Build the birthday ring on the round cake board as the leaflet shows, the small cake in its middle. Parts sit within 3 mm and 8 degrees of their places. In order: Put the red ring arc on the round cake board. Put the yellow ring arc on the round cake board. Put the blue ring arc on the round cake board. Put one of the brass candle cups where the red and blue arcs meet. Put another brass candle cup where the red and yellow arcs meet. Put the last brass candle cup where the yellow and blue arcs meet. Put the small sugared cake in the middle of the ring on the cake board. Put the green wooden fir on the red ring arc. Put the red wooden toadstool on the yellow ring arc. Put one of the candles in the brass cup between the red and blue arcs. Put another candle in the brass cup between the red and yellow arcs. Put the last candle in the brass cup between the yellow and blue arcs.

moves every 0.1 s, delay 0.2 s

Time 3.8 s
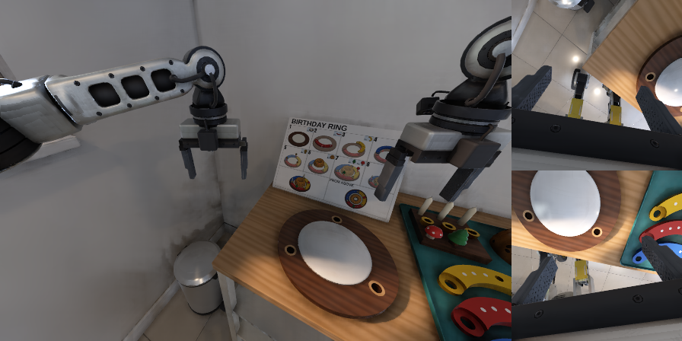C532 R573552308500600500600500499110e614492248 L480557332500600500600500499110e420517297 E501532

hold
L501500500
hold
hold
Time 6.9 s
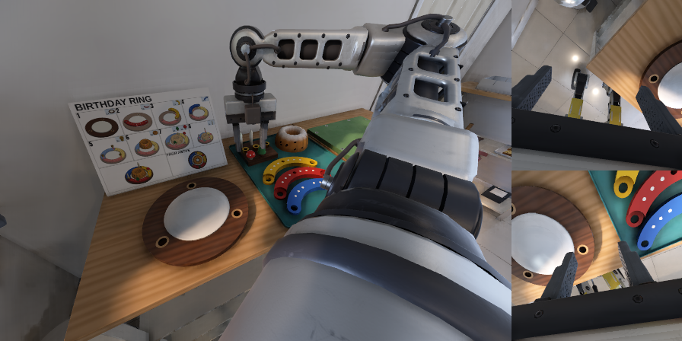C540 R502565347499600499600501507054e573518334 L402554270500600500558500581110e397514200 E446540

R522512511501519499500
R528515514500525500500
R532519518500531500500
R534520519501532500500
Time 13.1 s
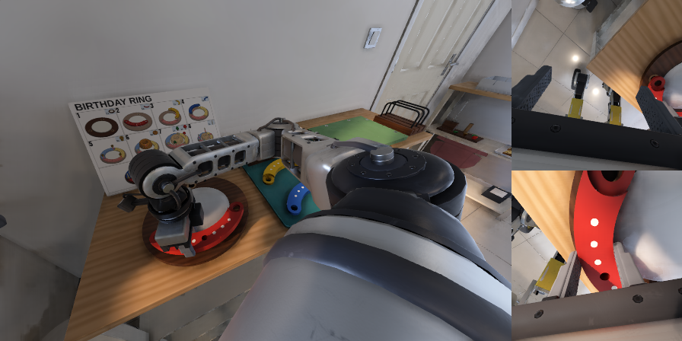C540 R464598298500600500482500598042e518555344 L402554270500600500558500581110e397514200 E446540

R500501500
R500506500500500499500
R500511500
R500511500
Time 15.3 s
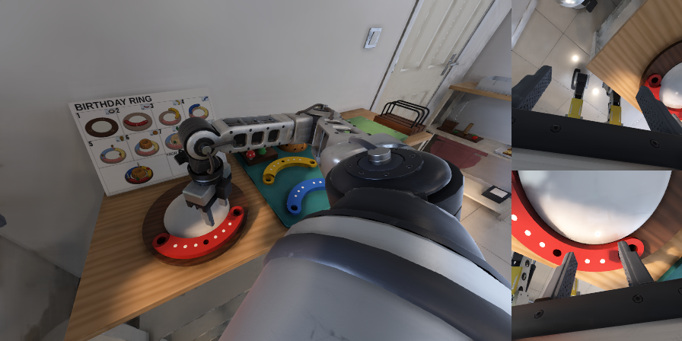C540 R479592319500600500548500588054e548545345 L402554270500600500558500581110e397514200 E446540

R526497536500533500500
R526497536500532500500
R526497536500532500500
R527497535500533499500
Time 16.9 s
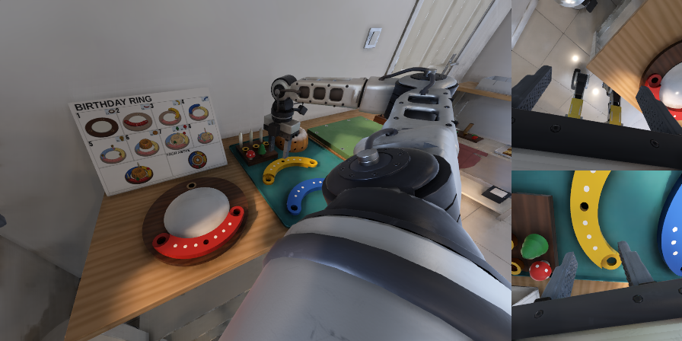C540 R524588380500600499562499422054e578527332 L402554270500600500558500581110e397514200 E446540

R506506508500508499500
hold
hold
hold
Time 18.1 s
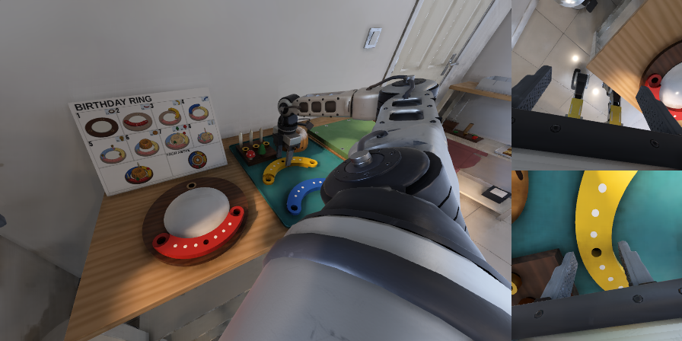C540 R529606386500600500545499411054e575530335 L402554270500600500558500581110e397514200 E446540

R500500500
R500500500501500501478
hold
R500500500500500500500
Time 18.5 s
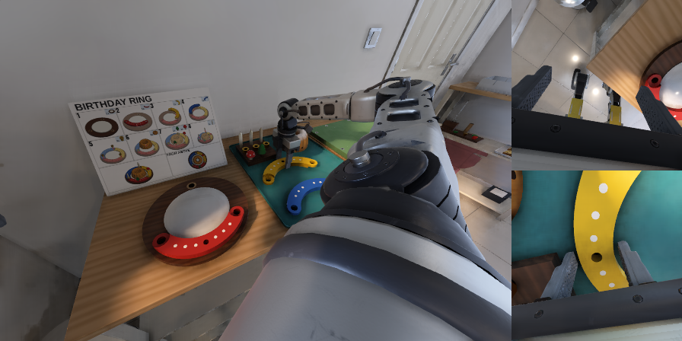C540 R529607386500600500545500411045e575530335 L402554270500600500558500581110e397514200 E446540

hold
hold
hold
R500489500
R497478498500501500500
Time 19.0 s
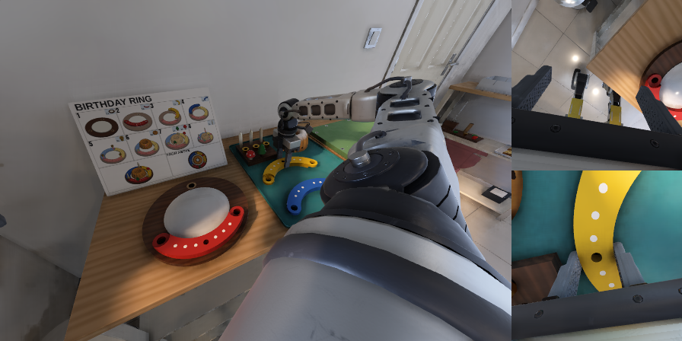C540 R529607386500600500545500411042e575530335 L402554270500600500558500581110e397514200 E446540

R485474490500509500500
R471478481500516500500
R462485475500521500500
R459491473499523500500
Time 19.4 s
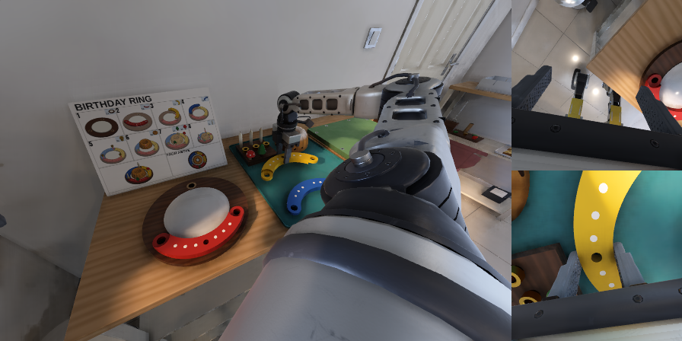C540 R523597382500600501534501406042e575529334 L402554270500600500558500581110e397514200 E446540

R458495472499524500500
R457496472500524500500
R458497472500524500500
R459498473500524500500e476512513
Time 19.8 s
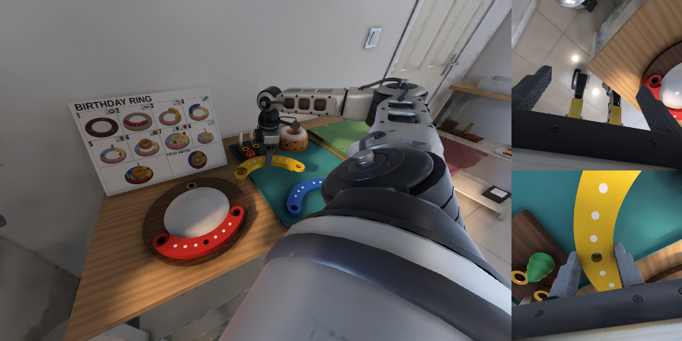C540 R505594370500600500500500400042e569535338 L402554270500600500558500581110e397514200 E446540

R460499473500524500500
R460499474500523501500
R462502474499521501500
R465504477499520501500
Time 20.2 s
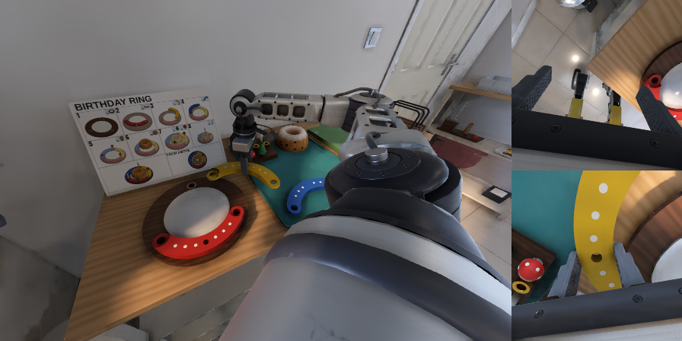C540 R487594359500600501465501406042e558540343 L402554270500600500558500581110e397514200 E446540

R473507482500516500500
R483508488500510500500
R492505495500505500500
hold
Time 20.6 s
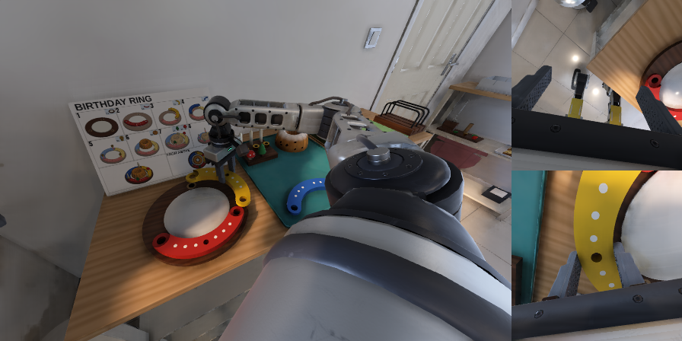C540 R476597351500600500445500417042e548545346 L402554270500600500558500581110e397514200 E446540

R500500500
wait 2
R500504500
R500509499
R500511499
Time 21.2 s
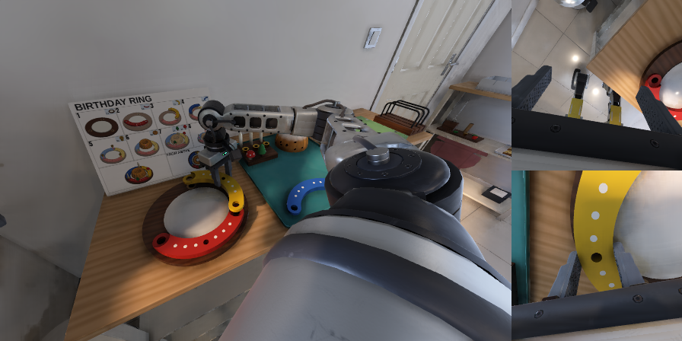C540 R475597351500600500443500418042e547546346 L402554270500600500558500581110e397514200 E446540

R500510500
R500508500
R500506500
R500504500
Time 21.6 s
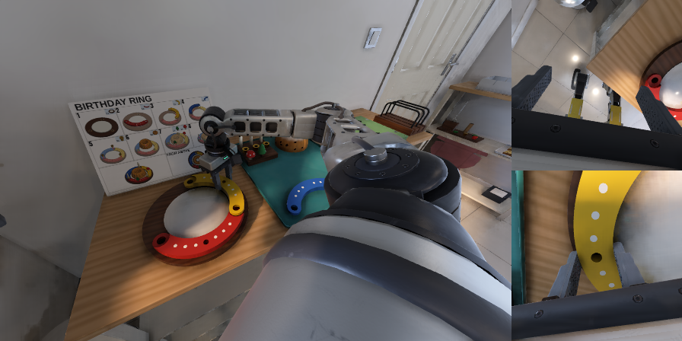C540 R475602350500600500443500418042e547547345 L402554270500600500558500581110e397514200 E446540

R500502500500500500514
R500500500500500500512
hold
hold
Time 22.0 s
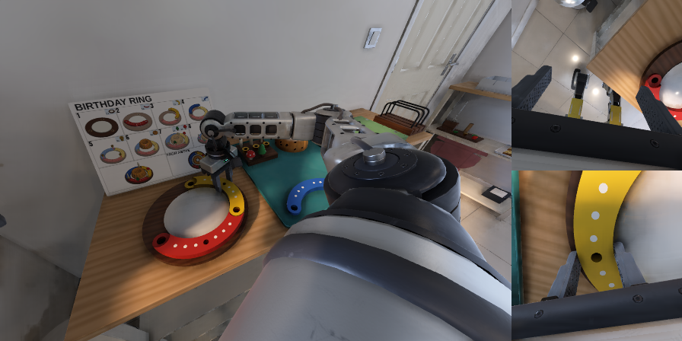C540 R475603350500600500443500418056e547547345 L402554270500600500558500581110e397514200 E446540

hold
hold
R504490500500499500500
R511480501500496500500
R526480501500489500500
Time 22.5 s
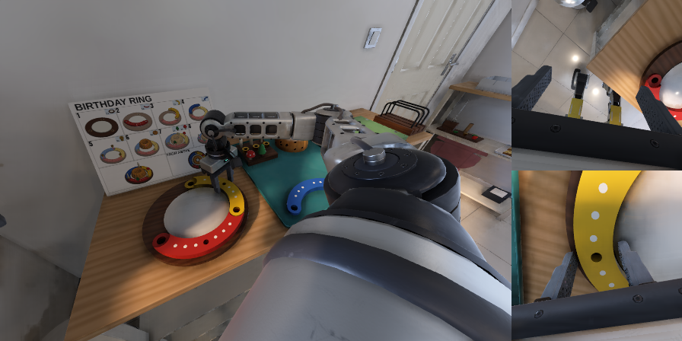C540 R476600351500600500444500417054e548547345 L402554270500600500558500581110e397514200 E446540

R542486501500482500500
R551493501500478500500
R553496502499477500500
R553499502499477500500
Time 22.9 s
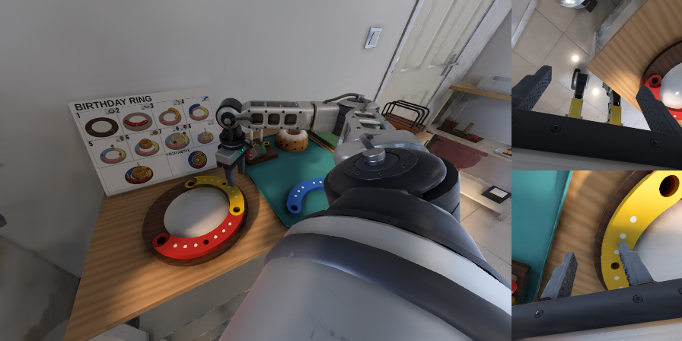C540 R491595351500600501465501406054e563538341 L402554270500600500558500581110e397514200 E446540

R553501502500477500500
R553501501500477500500
R552501501500477499500e532472467
R551502502500477499500e527476467
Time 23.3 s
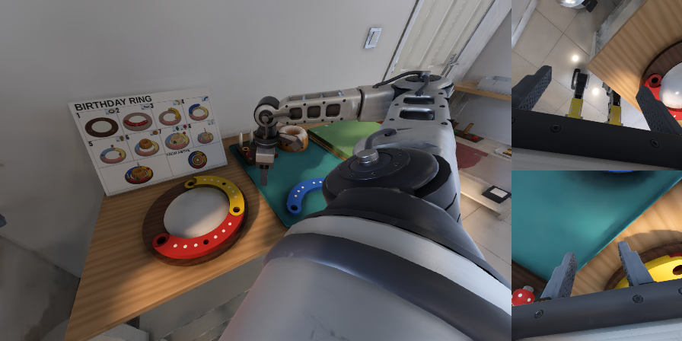C540 R514595352499600500498500400054e581524329 L402554270500600500558500581110e397514200 E446540

R550504502500478500500e521478468
R548505501500479500500e518481469
R544506501500481499500e514486474
R534508501500485499500
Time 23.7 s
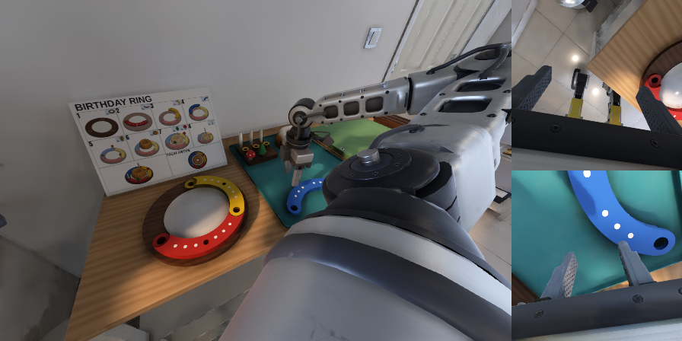C540 R538597352499600500534501406054e591515315 L402554270500600500558500581110e397514200 E446540

R523510501500490500500
R511507501500495500500
R503502501
hold
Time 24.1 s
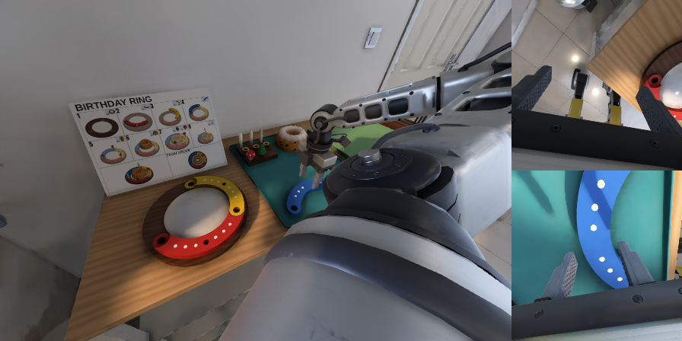C540 R546600353499600500545501411054e594512309 L402554270500600500558500581110e397514200 E446540

hold
R500508500
R500515500
R500516500
R500512500
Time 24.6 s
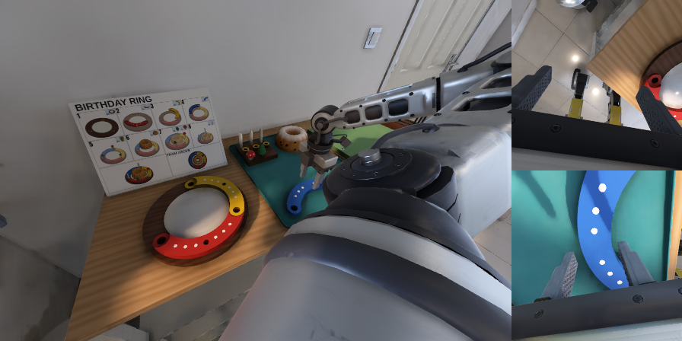C540 R546603353500600500545500411054e593513311 L402554270500600500558500581110e397514200 E446540

R500506500
R500502500
hold
R500500500500500500478
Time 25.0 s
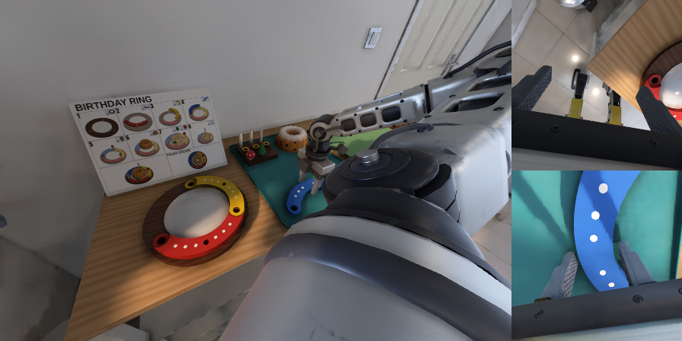C540 R546607353500600500545500411054e593514312 L402554270500600500558500581110e397514200 E446540

hold
hold
hold
hold
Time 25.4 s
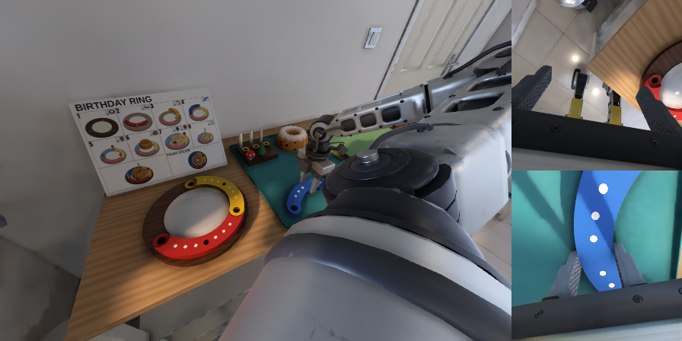C540 R546607353500600500545500411042e593514312 L402554270500600500558500581110e397514200 E446540

hold
R499488500
R495476499500498500500
R478474495500494500500
R460480492499490500500e493510515
R450488490499488500500e487517526
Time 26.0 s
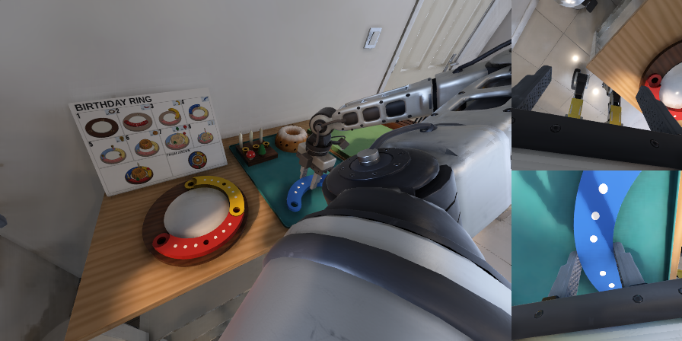C540 R542599352500600501549501413042e593512311 L402554270500600500558500581110e397514200 E446540

R447492489500487500500e483522531
R446496489500486500500e477524535
R446498489500486500500
R446499489500487500500
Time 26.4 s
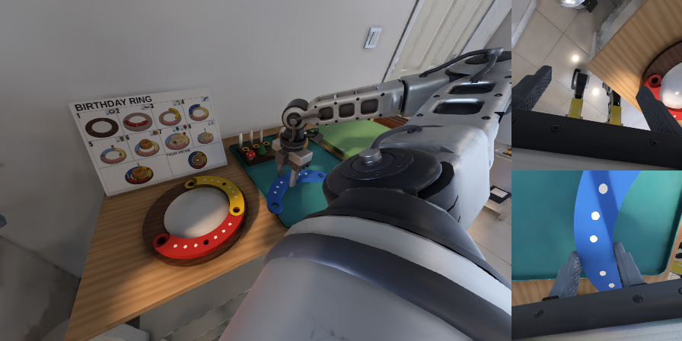C540 R520595348500600500565500424042e586521324 L402554270500600500558500581110e397514200 E446540

R446498489500487501500
R446498489500487501500
R446499489500487500500
R446499488500486500500
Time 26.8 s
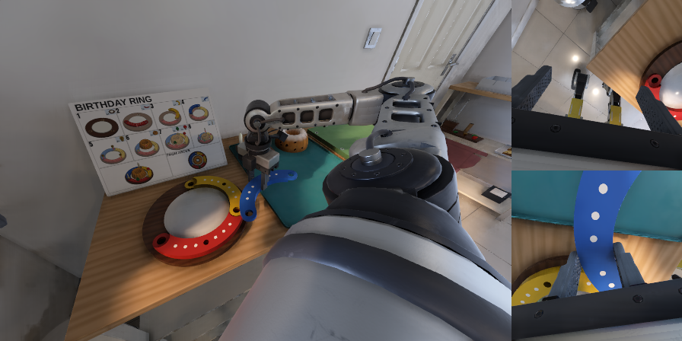C540 R497595343500600500578500438042e569535338 L402554270500600500558500581110e397514200 E446540

R446498489500486501500
R446498489500487501500
R446499489500487500500
R447499489501486500500
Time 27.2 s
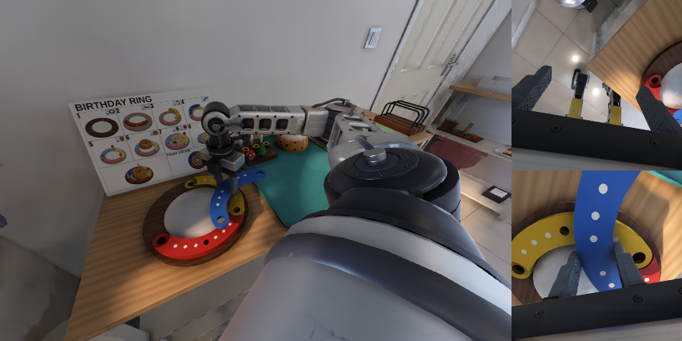C540 R474594338500600500589500455042e545546346 L402554270500600500558500581110e397514200 E446540

R447499489501487501500
R448499489500487501500
R450500489500487500500
R452502490500488500500
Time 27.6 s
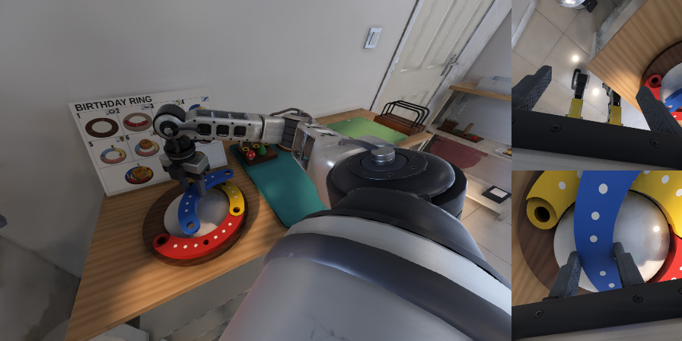C540 R448594333500600500597500476042e521551345 L402554270500600500558500581110e397514200 E446540

R455504490500489501500
R464507493500491501500
R477509496500494501500
R489506498500497501500
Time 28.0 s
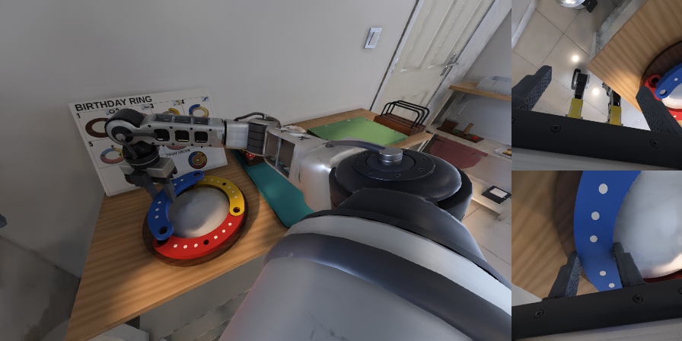C540 R432596329500600500599500490042e503552340 L402554270500600500558500581110e397514200 E446540

R497502500
hold
hold
R500504500
R500509500
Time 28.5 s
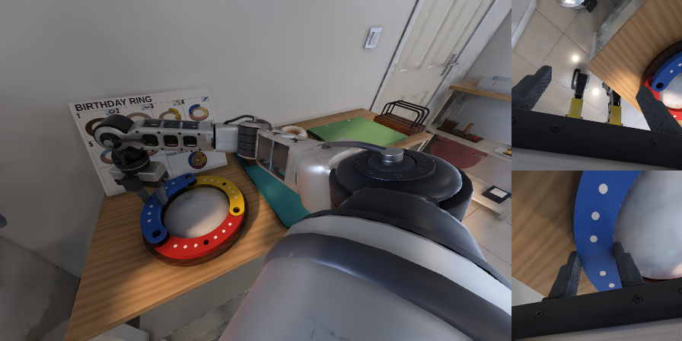C540 R429597329499600500600501492042e501552339 L402554270500600500558500581110e397514200 E446540

R500511500
R500510500
R501508500
R500506500
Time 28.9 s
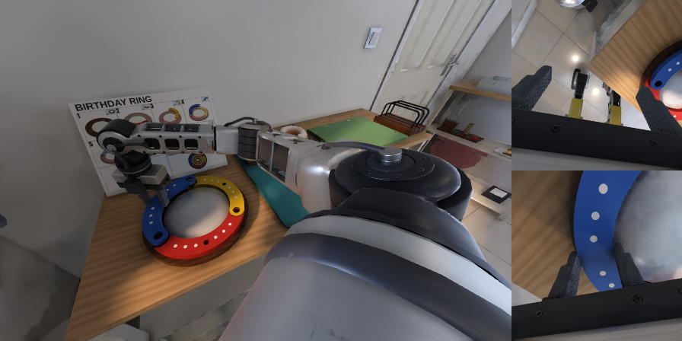C540 R429601329499600500600501492042e501554338 L402554270500600500558500581110e397514200 E446540

R500503500
R500501500500500500514
R500500500500500500512
hold
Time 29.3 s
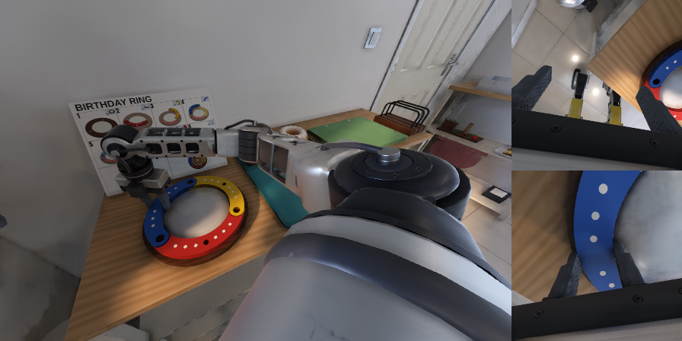C540 R429603329499600500600501492042e501554338 L402554270500600500558500581110e397514200 E446540

hold
hold
hold
R502489502
R506478507
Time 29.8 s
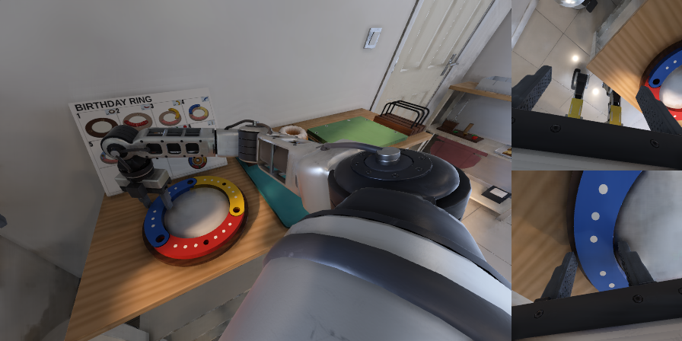C540 R429603329499600500600501492054e501554338 L402554270500600500558500581110e397514200 E446540

R517475520500501500500
R527480531500501500484
R533484538500501500500
R534487540500501499500
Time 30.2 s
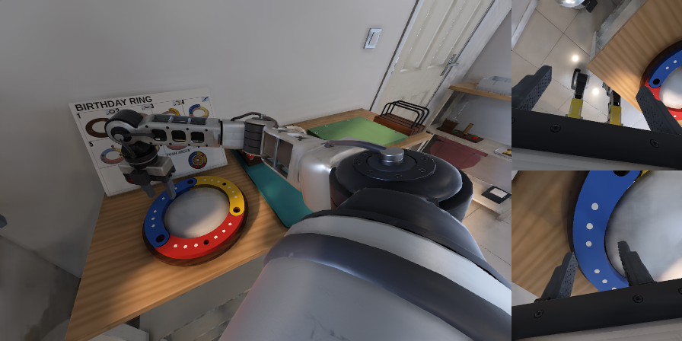C540 R438593339499600500600501491038e508550342 L402554270500600500558500581110e397514200 E446540

R534489540500502499500
R534491540
R535491541500501500500
R535492541500501500500
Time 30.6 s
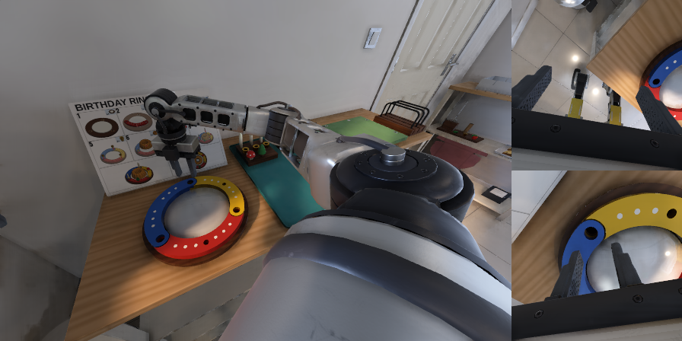C540 R453589356500600500599500489038e522546346 L402554270500600500558500581110e397514200 E446540

R534492541500502500500
R534491540
R534491540500501499500
R534492540500501499500
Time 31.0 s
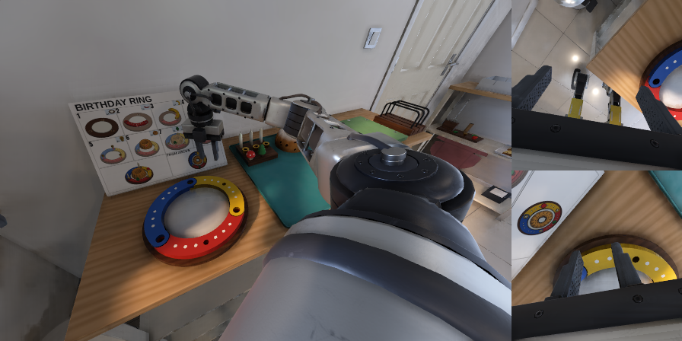C540 R467585374499600500599501487038e533543348 L402554270500600500558500581110e397514200 E446540

R534493540500502500500
R533494539
R531496537501501500500
R529498534501501499500
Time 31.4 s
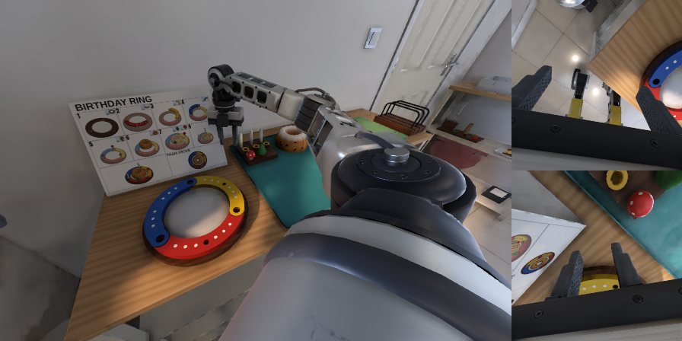C540 R480582389499600499599500485038e538540348 L402554270500600500558500581110e397514200 E446540

R523502527
R515505518
R508505509
hold
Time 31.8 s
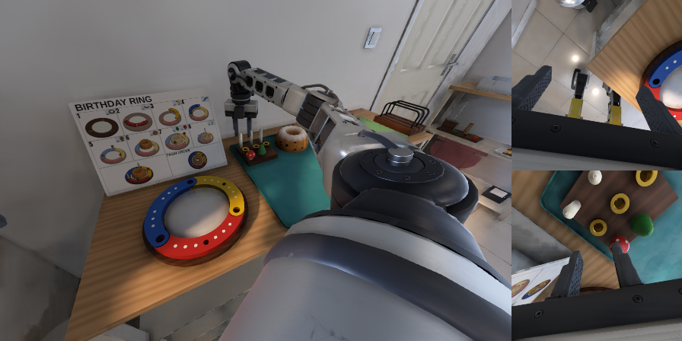C540 R490583400500600500599500485038e538539348 L402554270500600500558500581110e397514200 E446540

hold
R499500500500501500500
hold
hold
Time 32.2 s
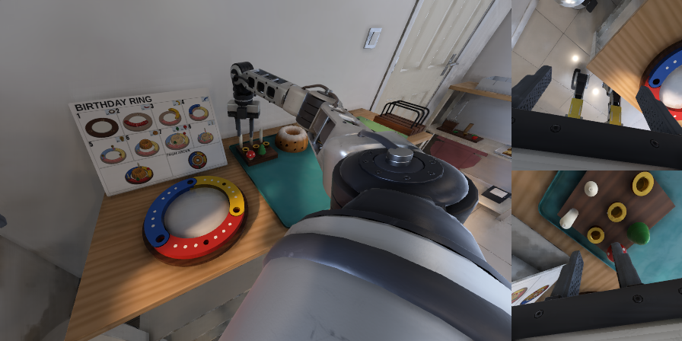C540 R491583401500600500599500484038e538539348 L402554270500600500558500581110e397514200 E446540

R500512500
R499525500
R500534500
R500534500
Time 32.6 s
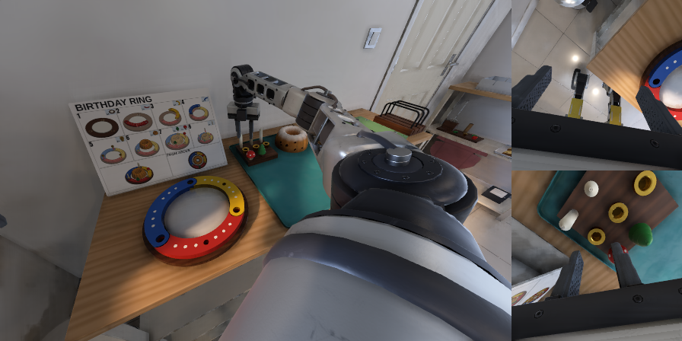C540 R491589401500600500599500484038e538541348 L402554270500600500558500581110e397514200 E446540

R500528500
R500519500
R500509500
hold
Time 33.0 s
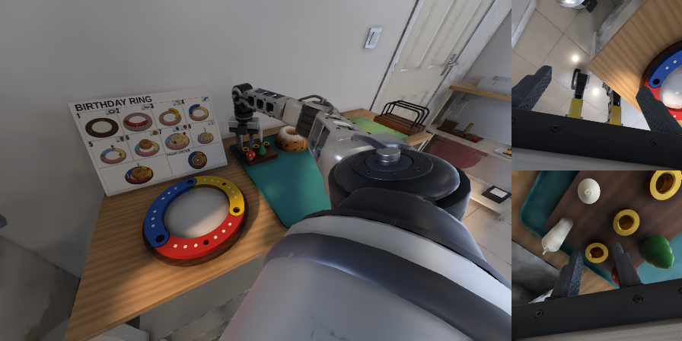C540 R491601401500600500599500484038e538545347 L402554270500600500558500581110e397514200 E446540

R500500500
R500500500500500500482
hold
hold
hold
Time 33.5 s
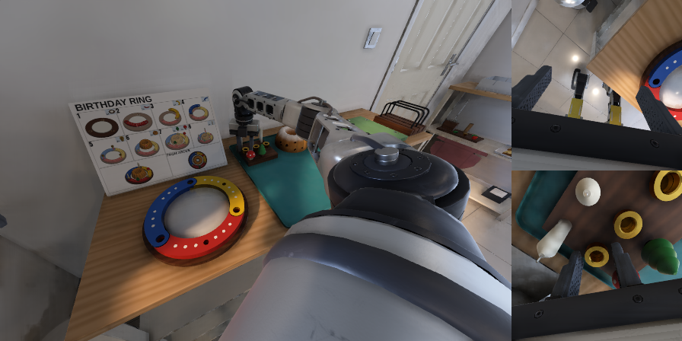C540 R491601401500600500599500484028e538545347 L402554270500600500558500581110e397514200 E446540

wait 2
R500487500500500500490
R499474497
R492469483
R484474467
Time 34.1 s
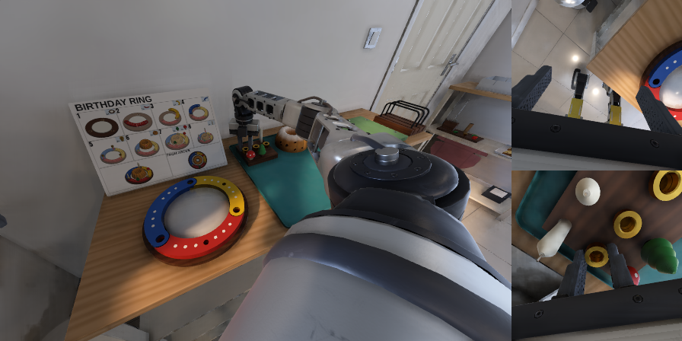C540 R491598401500600500599500484028e539543347 L402554270500600500558500581110e397514200 E446540

R477483456
R475491451
R475497448
R475499448
